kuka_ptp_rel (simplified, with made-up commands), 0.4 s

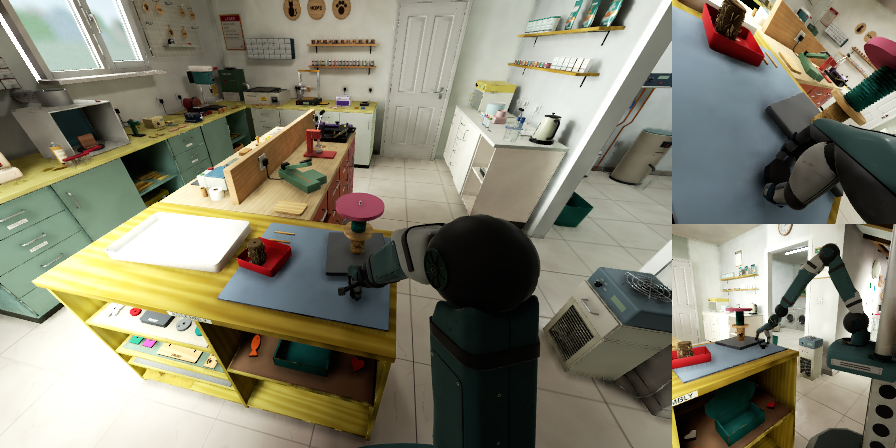R joints -11 19 125 -1 0, 548 108 887, 0 0 -100, 98 18 0, 34, tips 15 21 124, 21 70 125, 4 70 125. Torso joints 569. Base. Head 0 36. Camera 28 173 1537, 81 0 -59, -1 -100 0

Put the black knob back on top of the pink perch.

PTP_REL {A1 0.08, A2 -1.02, A3 -0.12, A4 1.13, A5 -0.06}
GRIP(17.7)
SET_thumb({thumb_x 0.5, thumb_y 2.6, thumb_z -0.5})
SET_index({index_x -0.2, index_y -3.4, index_z -0.7})
SET_middle({middle_x 0.0, middle_y -1.6, middle_z -0.2})
